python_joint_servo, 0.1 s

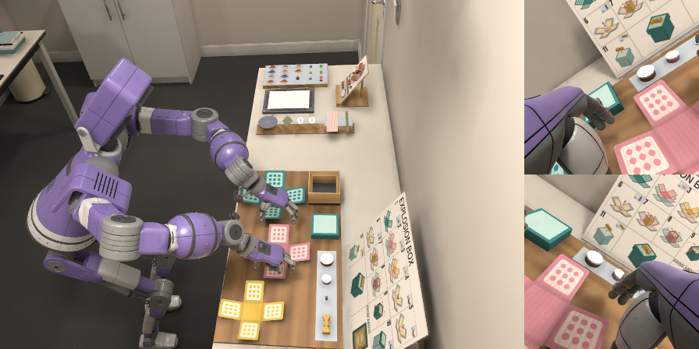R joints -14 129 23 104 70 -32 71, 586 -315 73, 1 5 -100, 99 -15 1, 85, tips 15 -3 124, 24 96 126, 6 96 125, -10 40 66. L joints 115 1 -82 73 47 -76 67, 613 -134 73, -1 -5 -100, -99 14 0, 84, tips 15 2 124, 24 -96 125, 6 -97 125, -10 -40 66. Torso joints 328. Base. Camera 635 -1116 1269, -4 71 -71, 99 -4 -10
right.servo_j([-0.238, 2.259, 0.407, 1.808, 1.228, -0.554, 1.244])
right.gripper.move(0.085)
right.move_thumb(0.015, -0.003, 0.124)
right.move_index(0.024, 0.096, 0.126)
right.move_middle(0.006, 0.096, 0.125)
right.move_ring(-0.010, 0.040, 0.066)
left.servo_j([2.000, 0.013, -1.440, 1.270, 0.828, -1.323, 1.166])
left.gripper.move(0.084)
left.move_thumb(0.015, 0.002, 0.124)
left.move_index(0.024, -0.096, 0.125)
left.move_middle(0.006, -0.097, 0.125)
left.move_ring(-0.010, -0.040, 0.066)
torso.move(0.328)
base.move(0.000, 0.000, 0.000)

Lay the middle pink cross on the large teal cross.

right.servo_j([-0.277, 2.258, 0.416, 1.803, 1.176, -0.543, 1.286])
right.move_index(0.024, 0.097, 0.126)
right.move_middle(0.006, 0.097, 0.125)
left.servo_j([1.975, 0.017, -1.445, 1.265, 0.815, -1.296, 1.161])
left.move_index(0.024, -0.096, 0.126)
